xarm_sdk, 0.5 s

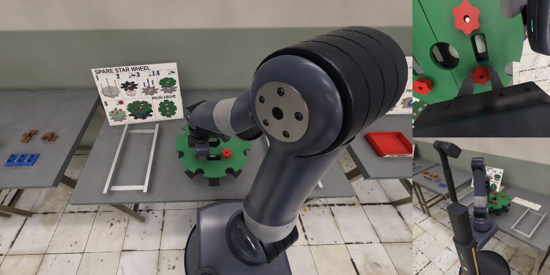R 340 151 164, 0 0 -100, -100 -6 0, 34. Base. Head -3 54. Camera 13 150 734, 58 -3 -81, -5 -100 0
arm.set_servo_cartesian([340.1, 150.9, 164.2, 180.0, 0.0, -86.6])
arm.set_gripper_position(261)
base.move(0.0, 0.0, 0.0)
head.move(-3.0, 54.5)

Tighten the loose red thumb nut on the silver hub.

arm.set_servo_cartesian([339.5, 151.4, 164.4, 180.0, 0.0, -87.6])
arm.set_gripper_position(354)
